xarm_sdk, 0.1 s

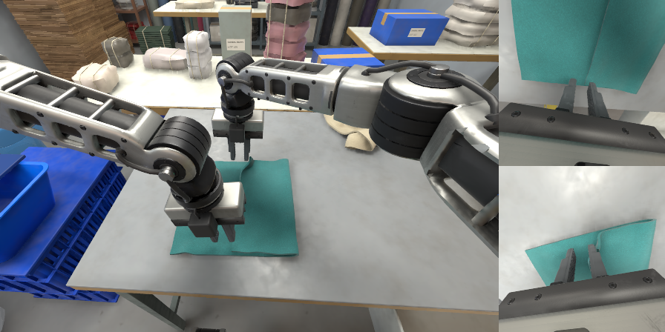R 523 49 788, 1 1 -100, -1 -100 -1, 23. L 303 63 791, -1 -15 -99, 0 -99 15, 21. Base. Head 3 46. Camera 120 4 1163, 70 4 -72, 5 -100 0
right.set_servo_cartesian([523.3, 49.4, 788.1, -179.7, -0.6, -0.7])
right.set_gripper_position(179)
left.set_servo_cartesian([303.3, 62.7, 790.6, 171.2, 0.3, 0.0])
left.set_gripper_position(163)
base.move(0.0, 0.0, 0.0)
head.move(2.9, 45.8)

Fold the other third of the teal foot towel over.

right.set_servo_cartesian([522.2, 52.0, 798.1, -178.3, -0.3, -0.7])
left.set_servo_cartesian([303.0, 68.3, 799.6, 173.2, 0.4, 0.0])
left.set_gripper_position(186)
head.move(2.8, 45.8)
